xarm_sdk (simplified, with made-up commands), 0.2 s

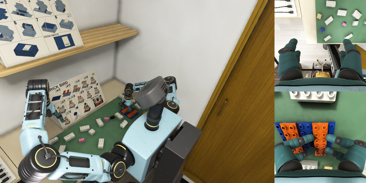R 457 -347 12, 0 0 -100, 100 -1 0, 24, tips 19 -20 109, 19 20 109, -19 20 109, -19 -20 109. L 435 290 342, 0 0 -100, 0 -100 0, 112, tips 19 66 131, 19 -66 131, -19 -66 131, -19 66 131. Base. Camera -182 543 1027, 43 -68 -59, -78 -61 14
right.set_servo_cartesian([456.9, -347.2, 11.7, 179.9, 0.1, 89.6])
right.set_gripper_position(182)
right.move_thumb(18.6, -20.4, 108.6)
right.move_index(18.6, 19.7, 108.7)
right.move_middle(-18.6, 19.7, 108.7)
right.move_ring(-18.6, -20.0, 108.7)
left.set_servo_cartesian([435.4, 290.0, 341.7, 180.0, 0.1, 0.1])
left.set_gripper_position(850)
left.move_thumb(18.6, 66.1, 131.0)
left.move_index(18.6, -66.1, 131.0)
left.move_middle(-18.6, -66.1, 131.0)
left.move_ring(-18.6, 66.1, 131.0)
base.move(0.0, 0.0, 0.0)

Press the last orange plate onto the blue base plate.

right.set_servo_cartesian([456.6, -345.2, 24.0, 179.9, 0.1, 89.4])
right.set_gripper_position(215)
right.move_thumb(18.6, -22.1, 108.6)
right.move_index(18.6, 21.7, 108.6)
right.move_middle(-18.6, 21.7, 108.7)
right.move_ring(-18.6, -22.0, 108.7)
left.set_servo_cartesian([435.6, 290.3, 341.4, 179.9, 0.2, 0.1])
